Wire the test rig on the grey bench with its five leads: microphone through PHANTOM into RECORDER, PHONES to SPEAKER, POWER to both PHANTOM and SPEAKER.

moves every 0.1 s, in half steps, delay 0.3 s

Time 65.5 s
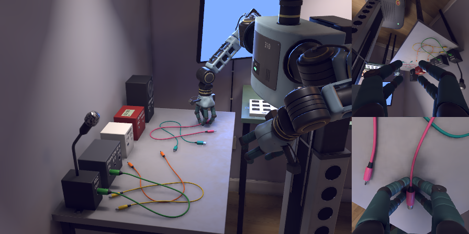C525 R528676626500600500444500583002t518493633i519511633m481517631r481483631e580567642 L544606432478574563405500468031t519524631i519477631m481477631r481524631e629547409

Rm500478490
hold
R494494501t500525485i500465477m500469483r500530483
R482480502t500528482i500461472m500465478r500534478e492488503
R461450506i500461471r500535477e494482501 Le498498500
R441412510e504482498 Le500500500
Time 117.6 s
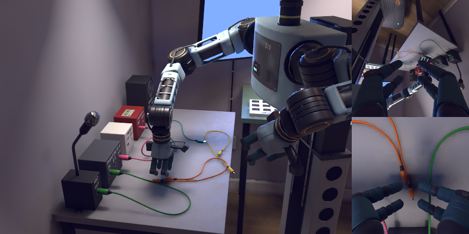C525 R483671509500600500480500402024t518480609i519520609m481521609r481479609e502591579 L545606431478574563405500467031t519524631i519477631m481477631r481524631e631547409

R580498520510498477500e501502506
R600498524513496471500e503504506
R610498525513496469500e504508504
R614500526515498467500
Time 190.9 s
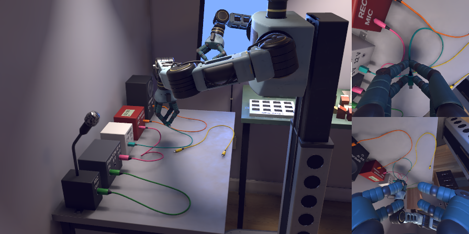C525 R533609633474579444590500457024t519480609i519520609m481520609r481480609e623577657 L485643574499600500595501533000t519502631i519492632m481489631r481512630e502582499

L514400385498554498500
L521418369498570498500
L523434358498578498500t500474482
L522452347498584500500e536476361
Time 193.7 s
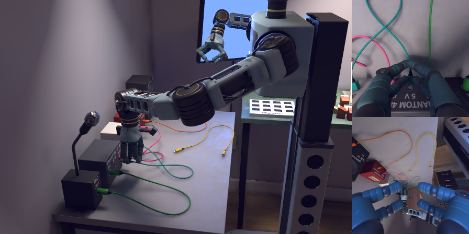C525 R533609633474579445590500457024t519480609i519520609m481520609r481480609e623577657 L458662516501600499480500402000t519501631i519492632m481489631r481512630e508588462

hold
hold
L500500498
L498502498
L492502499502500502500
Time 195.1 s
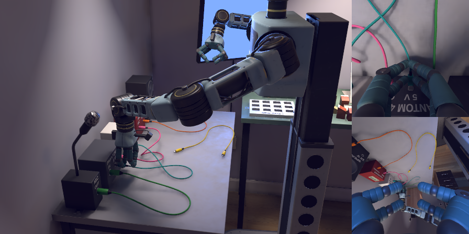C525 R533609633474579445590500457024t519480609i519520609m481520609r481480609e623577657 L453664517500600500480500402000t519501631i519492632m481489631r481512630e507589465

hold
hold
hold
L494500499
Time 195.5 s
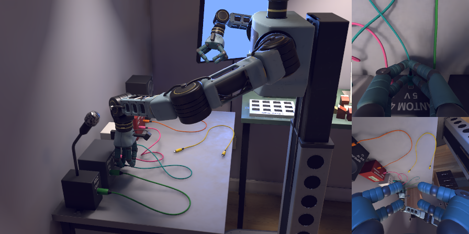C525 R533609633474579445590500457024t519480609i519520609m481520609r481480609e623577657 L452664517500600500480500402000t519501631i519492632m481489631r481512630e506588467

L490500501
L486498501
L484498502
L480498502
L482500502
L484498502
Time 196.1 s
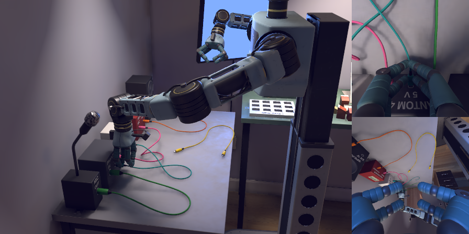C525 R534609633474579445590500457024t519480609i519520609m481520609r481480609e623577657 L451664517500600500480500402000t519501631i519492632m481489631r481512630e506589468

hold
L486500501
hold
L488500501
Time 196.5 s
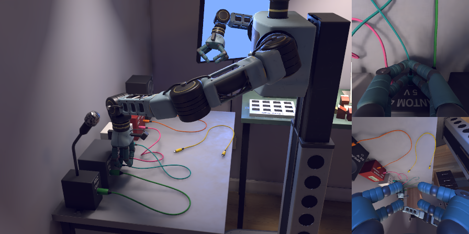C525 R534608632474579445590500457024t519480609i519520609m481520609r481480609e623577658 L450664517500600500480500402000t519501631i519492632m481490631r481512630e505589470

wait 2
L496500500
L502500498
L504500498
hold
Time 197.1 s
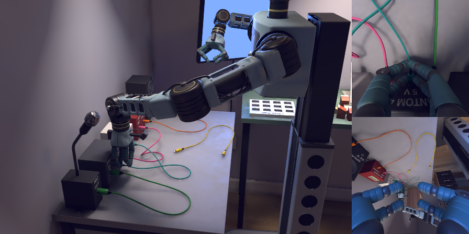C525 R534609632474579445590500457024t519480609i519520609m481520609r481480609e623577658 L450664517500600500480500402000t519501631i519492632m481490631r481512630e505589470

hold
hold
hold
R491508487504498498500i500501500 Lt499478485i500536473m500532478r500468479
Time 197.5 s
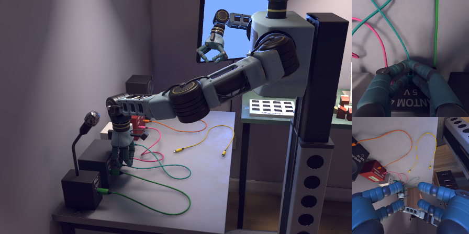C525 R533609633474579445590500457024t519480609i519520609m481520609r481480609e623577658 L450664517500600500480500402000t519501631i519492632m481490631r481512630e506589468

R477522472508498497500 Lt499493494i500519488m500517491r500482491
R451546447515496493500 Lt500512499i500496497m500498499r500501499
R429564424521494490500 Lt500518500i500487499m500490500r500508501
R413580407527490489500 L504496498t500518500m500489500r500509500
R412586395529490489500 L510492497t500510501r500509501
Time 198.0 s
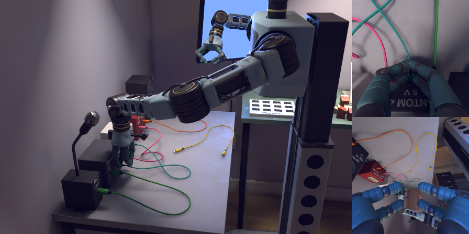C525 R529612629476582447591500458024t519480609i519520609m481520609r481480609e619575661 L450664517500600500480500402000t519505630i519493631m481489631r481513631e506589468

R429590386531490491500 L529472491m500496500r500504500
R454590379531490491500 L550450485500502500500r500501500
R487590372531490491500e292488487 L567426471502506504500m500501500r500499500
R516590367531490493500e295498459 L579412456503514508500
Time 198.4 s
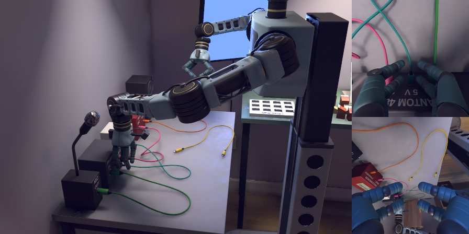C525 R517625616485590458593499463024t519480609i519521609m481520609r481480609e598569671 L451664517500600500480500402024t519521631i519481631m481479631r481521631e506588468

R548592364531490493500e298510429 L585404438506532517500
R572592361533490493500e301534399 L588402427510550525500
R593594357533490493500e307556362 L588402421515564532500
R603596358531490493500e332584330 L591404417521572534500
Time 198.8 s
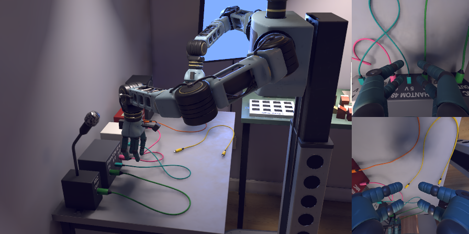C525 R514641595493596475595499469024t519480609i519521609m481520609r481480609e563566671 L461652513496600501475500403025t519521631i519480631m481479631r481521631e510584455

R605598376525492494500 L593404415527576535500
R599598399519494496500 L597404413531578533500
R581580436 L611404413533580530500
R558556468 L626404410536578526500e738430472
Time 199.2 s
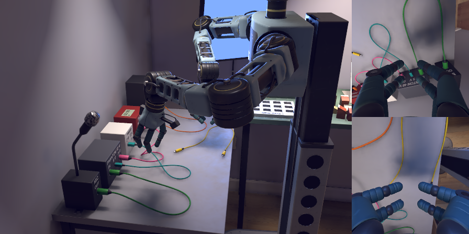C525 R531660569499600496597500475024t519480609i519521609m481520609r481480609e525578643 L477633498478596519438501422025t519521631i519480631m481479631r481521631e536572427

R531530491 L640404412538576522500
L643410418540570518500
L619426436537558514500
L587448455529542509500
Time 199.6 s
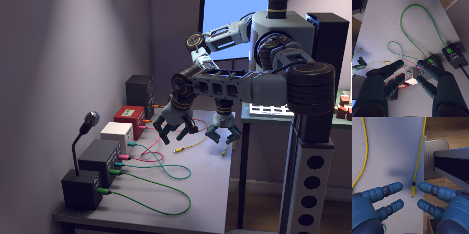C525 R542670560500600500597500476024t519480609i519521609m481520609r481480609e521589630 L495619484477587543412501453025t519521631i519480631m481480631r481521631e565562419

L549470475518526504500
hold
hold
hold
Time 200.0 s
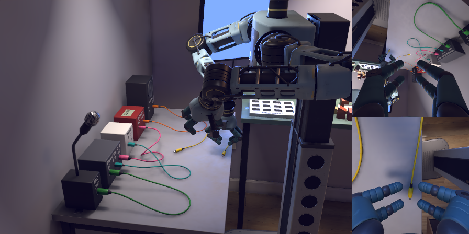C525 R543672560500600500597500476024t519480609i519521609m481520609r481480609e521590629 L514607474488575565401499483025t519521631i519480631m481480631r481521631e596560425

hold
hold
hold
R502500504 L504498504
hold
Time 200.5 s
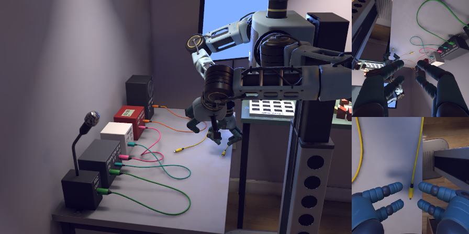C525 R543671561500600500597500476024t519480609i519521609m481520609r481480609e521590629 L515606473490574566401500485025t519521631i519480631m481480631r481521631e596560425

hold
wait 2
R504504500500506500500
R508512499502514500500
R508524499502516500500
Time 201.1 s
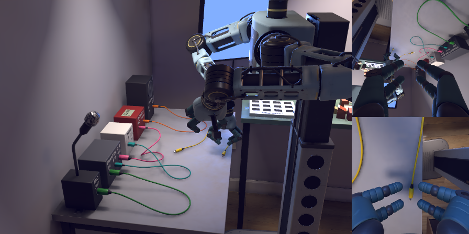C525 R543672561500600500597500476024t519480609i519521609m481520609r481480609e521590629 L515606473490574566401500485025t519521631i519480631m481480631r481521631e597560425

R508536501500514500500
R504542500
R504544502
R502536502500502502500
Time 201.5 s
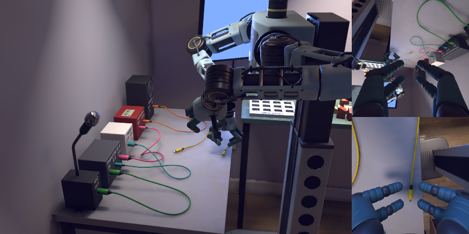C525 R543674561500600501595500470024t519480609i519521609m481520609r481480609e522593628 L515606473490574566401500485025t519521631i519480631m481480631r481521631e597560425

R502526502
hold
hold
hold
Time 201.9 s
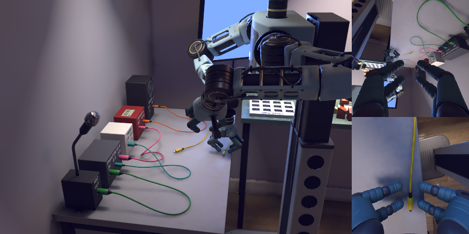C525 R544681561500600500594500467024t519480609i519521609m481520609r481480609e524596628 L515606473490574566401500485025t519521631i519480631m481480631r481521631e597560425

R502506502t500505501i500496501m500496501r500504501
R502508502
Ri500496501m500496501r500504501
Rt500505501i500496501m500496501r500504501
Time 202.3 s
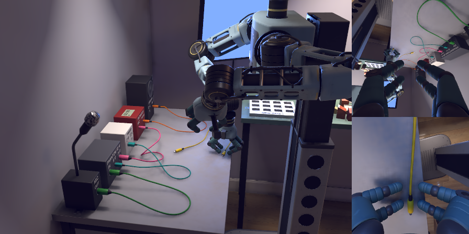C525 R544682561500600500594501467023t519481609i519520608m481519608r481481608e524596627 L515606473490574566401500485025t519521631i519480631m481480631r481521631e596560425

Ri500496501m500496501r500504501
Rt500505501i500496501m500496501r500504501
Rt500504501i500496501m500496501r500504501
Rt500504501i500496501m500501501r500499501
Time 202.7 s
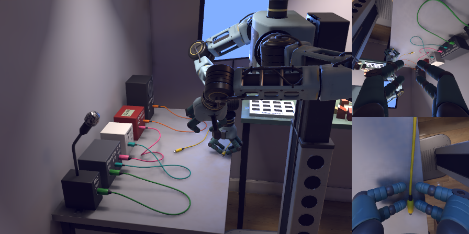C525 R544682560499600500594501467010t519488609i519514608m481514608r481486608e524596627 L516606473490574566401500485025t519521631i519480631m481480631r481521631e596560425

Rt500505501i500496501
Rt500505501i500496501
Rt500505501i500496501
Rt500501499i500498499m500499499r500502499
